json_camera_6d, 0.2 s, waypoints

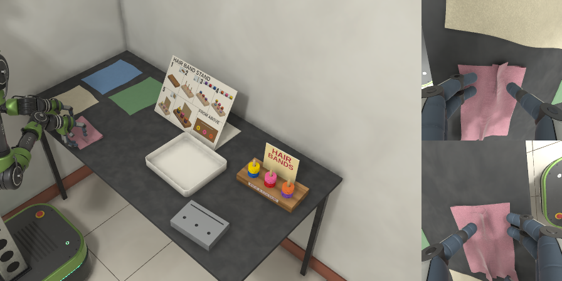R -608 -10 2040, 30 51 81, -72 67 -16, 45, tips 0 -31 146, 12 30 147, -12 31 146. L -694 -92 2127, 27 48 83, 65 -73 21, 44, tips 0 31 145, 12 -30 146, -12 -30 147. Base. Camera 2214, 0 -73 -69
{"right": {"position": [-0.608, -0.010, 2.040], "rotation": [0.624, 0.536, -0.569, -0.722, 0.673, -0.159], "gripper": 0.045, "thumb": [0.000, -0.031, 0.146], "index": [0.012, 0.030, 0.147], "middle": [-0.012, 0.031, 0.146]}, "left": {"position": [-0.694, -0.092, 2.127], "rotation": [-0.708, -0.484, 0.514, 0.651, -0.729, 0.211], "gripper": 0.044, "thumb": [0.000, 0.031, 0.145], "index": [0.012, -0.030, 0.146], "middle": [-0.012, -0.030, 0.147]}, "base": [0.000, 0.000, 0.000]}

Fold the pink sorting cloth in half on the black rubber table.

{"right": {"position": [-0.606, -0.013, 2.042], "rotation": [0.624, 0.531, -0.574, -0.731, 0.657, -0.187], "gripper": 0.047, "thumb": [0.000, -0.033, 0.146], "index": [0.012, 0.031, 0.147], "middle": [-0.012, 0.032, 0.146]}, "left": {"position": [-0.692, -0.094, 2.127], "rotation": [-0.708, -0.484, 0.514, 0.661, -0.710, 0.242], "gripper": 0.047, "thumb": [0.000, 0.033, 0.145], "index": [0.012, -0.032, 0.146], "middle": [-0.012, -0.032, 0.147]}, "base": [0.000, 0.000, 0.000]}
